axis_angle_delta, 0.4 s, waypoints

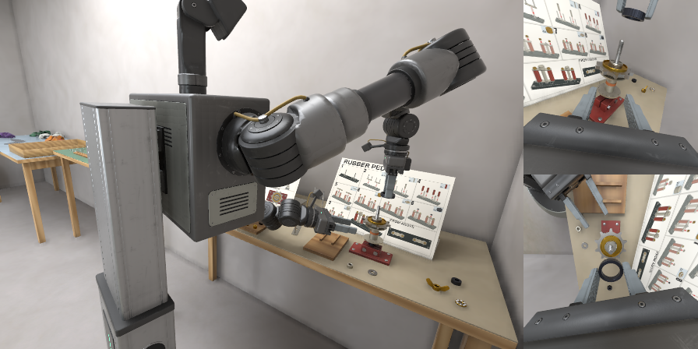R 581 -260 235, 0 0 -100, 88 48 0, 42. L 517 -184 102, 72 -67 -17, -68 -73 0, 50. Base. Camera -235 -571 488, 64 72 -27, 76 -65 5

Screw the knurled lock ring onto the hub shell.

right position: -0.5 1.8 -6.1; rotation: -0.01 0.02 1.00 8.9; gripper: 3.1
left position: 0.1 0.0 -0.1; rotation: -0.03 0.53 -0.85 0.1
base: 0.0 0.0 0.0
